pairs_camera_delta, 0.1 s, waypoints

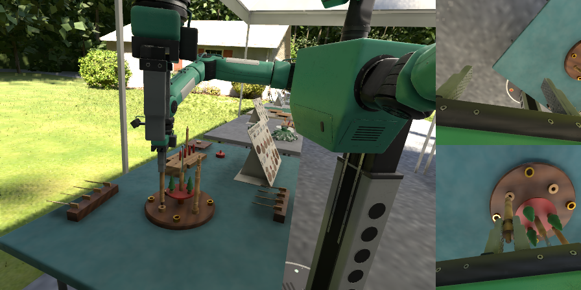R -189 75 783, -8 95 29, -3 -29 96, 15. L -78 -36 311, -8 95 30, -15 -31 94, 110. Base. Camera 515, 8 -95 -30

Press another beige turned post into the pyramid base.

R: position x=+0 y=-1 z=+0 grip=-15 | L: position x=+0 y=+0 z=+0 rotation rx=-0.1 ry=+0.0 rz=+0.0 | base forward=+0 left=+0 turn_left=+0.0
